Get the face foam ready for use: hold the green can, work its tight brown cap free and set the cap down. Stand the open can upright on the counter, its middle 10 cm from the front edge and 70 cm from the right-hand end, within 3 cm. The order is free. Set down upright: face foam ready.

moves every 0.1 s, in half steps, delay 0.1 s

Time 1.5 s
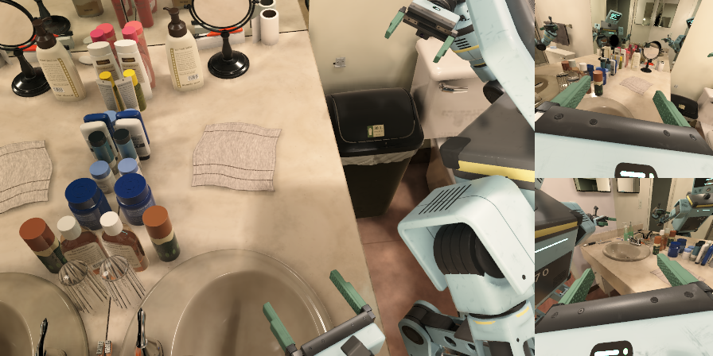C552 R577674472446508416417482552110e654725494 L508675329450506586586512550110e599716276

hold
Le511482493
Le527452482
L500500502e534438478
Le532434480
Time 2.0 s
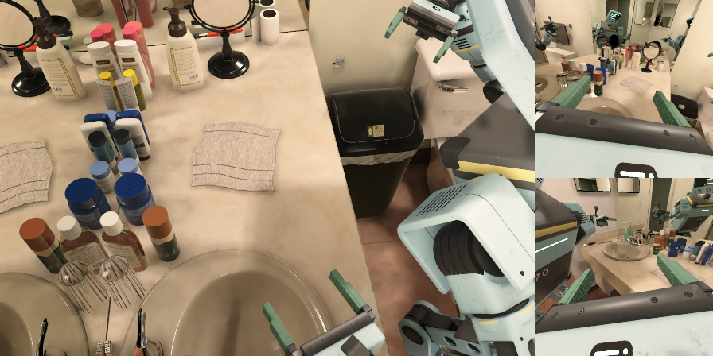C552 R577674472446508416417482552110e654725494 L508675329450506586586512550110e604707273

L500498500e531434483
Le523430484
Le520434487
Le516434490
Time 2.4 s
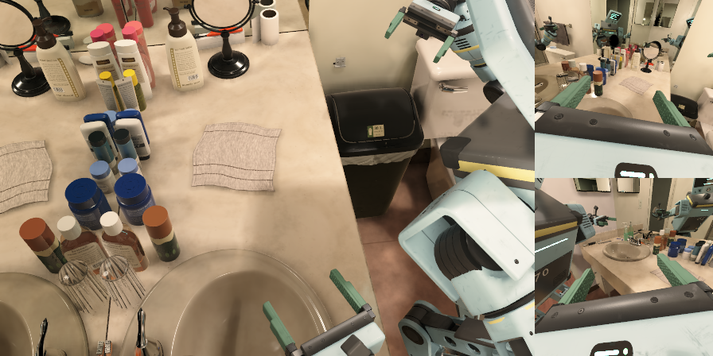C552 R577674472446508416417482552110e654725494 L508675329449507586586512550110e609692269

Le512436491
Le511436495
L500500502e505442497
Le500468498
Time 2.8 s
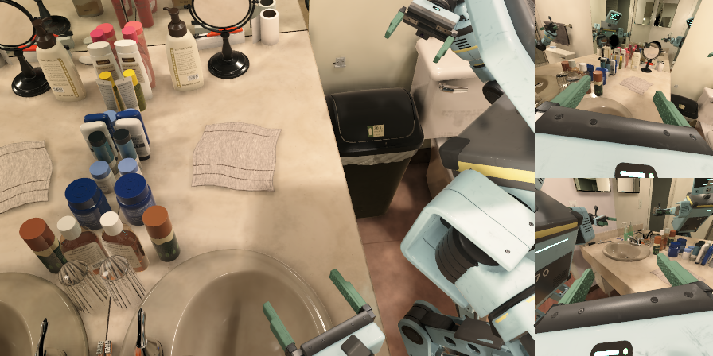C552 R576674472446508416416483552110e654725494 L508676329449507586586512550110e612682268

L500498500
hold
hold
L500500500
L496502501502500500470
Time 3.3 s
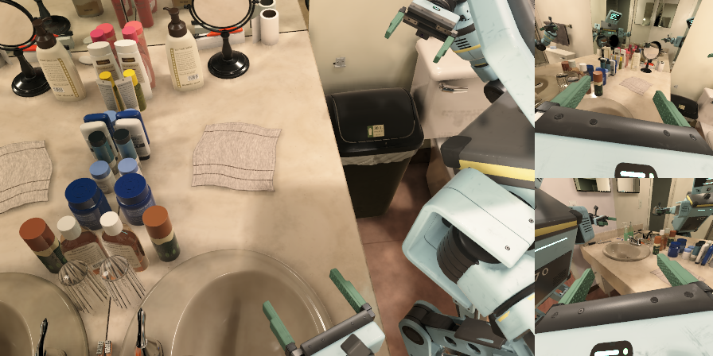C552 R577674472446508416417482552110e654724494 L508675329449507586586512550110e612677268

L487510507
L471522515e467526489
Re498502502 L448538526
L430550536
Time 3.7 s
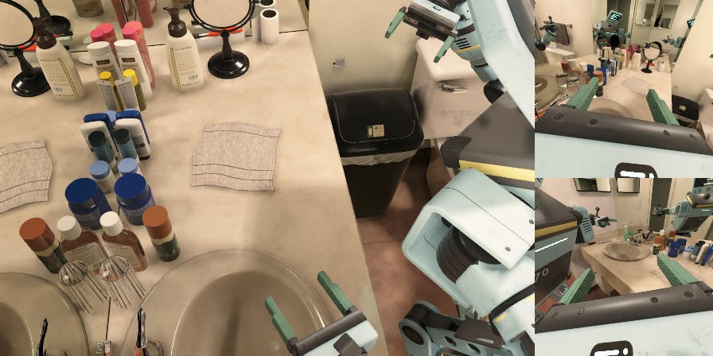C552 R577674472446508416417482552110e654725494 L505678331449506586586512550080e608680267

L426556543
L429558547500498500500
L427558549499486496500
L429558549496476491500
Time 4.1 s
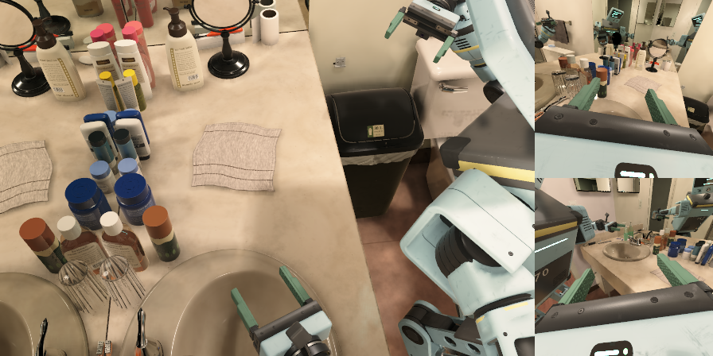C552 R576674472446508416417482552110e654725494 L490689340449506586586512550080e589686262

L438552545495470487500
L446548543497466486500
L452546542497464486500
L456544541497464486500e408468509
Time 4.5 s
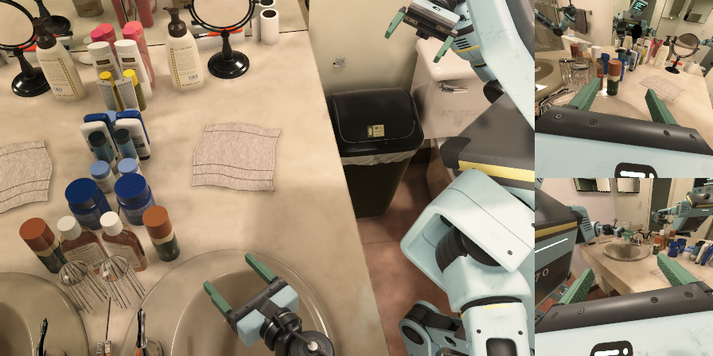C552 R577674472446508416417482552110e654725494 L474702352431513571573506569080e567681262

L462540541497464486500e404486520
L467540542497464486500e402508528
L470540542496466484500e400518539
L473538545496466484500
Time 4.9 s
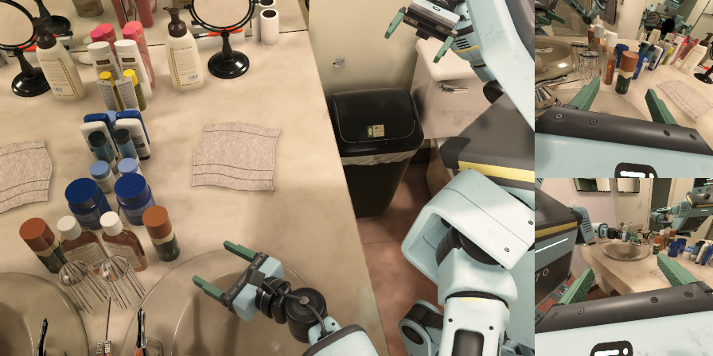C552 R577674472446508416417483552110e654725494 L466711361417522551552501585080e545681268

L476536548497464486500
L479536550497464486500
L482536555496466484500
L482536557495466487500
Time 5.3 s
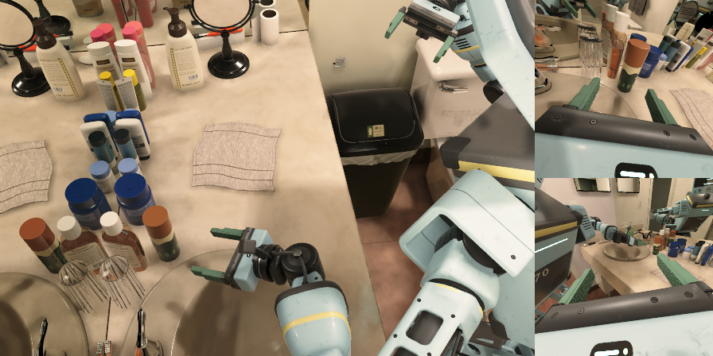C552 R576674472446508416417482552110e654725494 L462718371410531531532499595080e525679281

L477534552495470489500
L473532543498476490500
L477522524499484494500
L482512510499492496500
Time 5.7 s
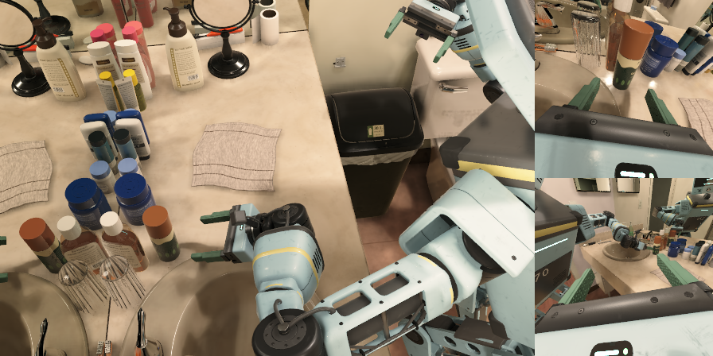C552 R576674472446508416417483552110e654725494 L457725382408539510510500599080e504672306

L490504502
hold
L500500500
hold
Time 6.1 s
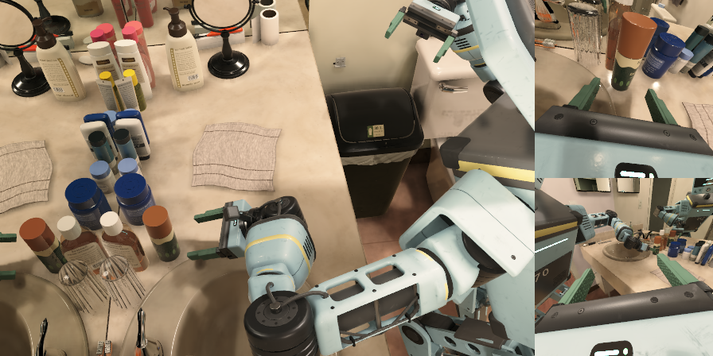C552 R577674472446508416417482552110e654725494 L454726383409541506507500600080e502671310

L498502500
L488504501
L476508501
L460514503e497506507
L448520504
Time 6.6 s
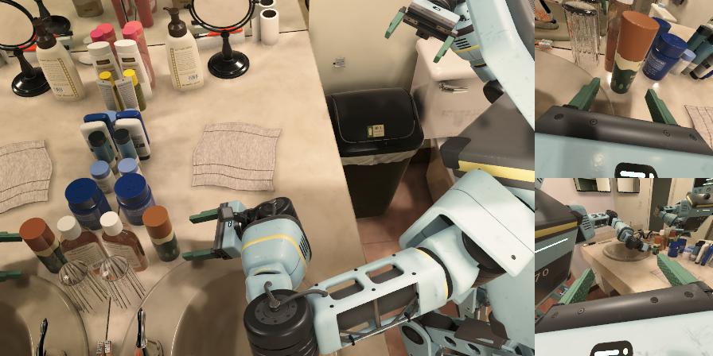C552 R577674472446508416417482552110e654725494 L450728384409541506507500600080e502671311

L441524503
L442524505
L449522503
L462518503
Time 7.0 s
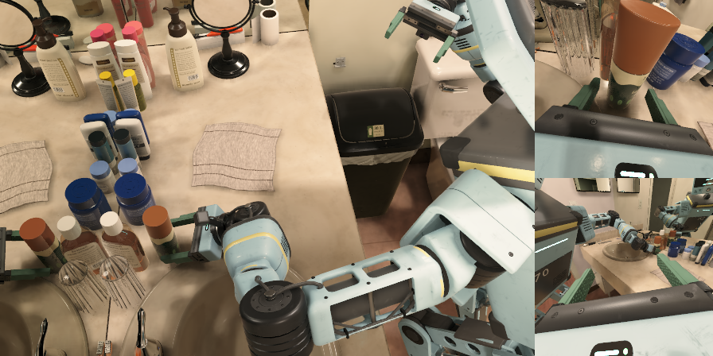C552 R577674472446508416417482552110e654725494 L438733385409540506507500600080e500672315

L474512502
L484506500
L494502499
hold
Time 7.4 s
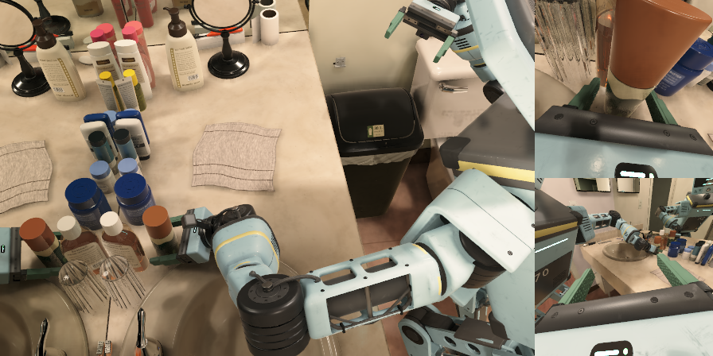C552 R577674472446508416417482552110e654725494 L432735385409540506507500600080e499672318

L500500500500500500460
L500500500500500500460
L500500500500500500460
L500500500500500500460
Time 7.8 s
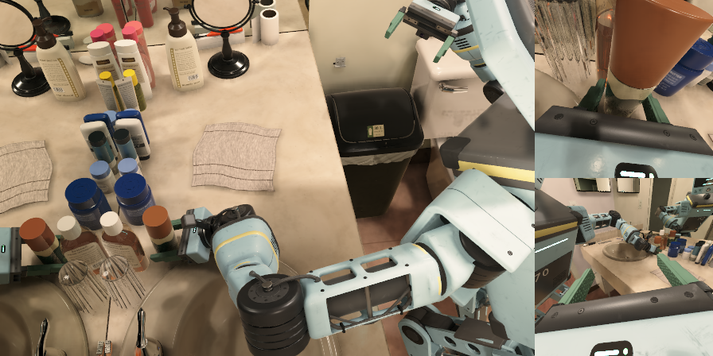C552 R577674472446508416417482552110e654725494 L432735385409541506507500600056e499672318

L500500500500500500460
L500500500500500500490
L500500500500500500490
L500500500500500500490
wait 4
R491500496502502498470 L507486505
R479502490503504495500 L516470515
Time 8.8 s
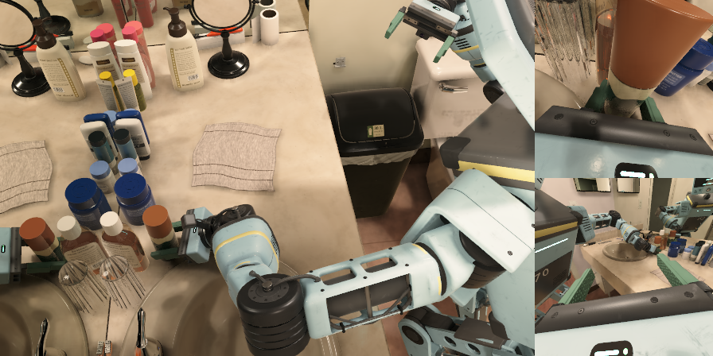C552 R577674472446508416417482552110e654725494 L432735385409540506507500600051e499672318

R465504481505506493500 L534460531500512500500
R452508476506510490500 L550462548500524500500e508496480
R447508473507512486500 L555472551500532500500
R447508475507512486500 L550482550500536502500
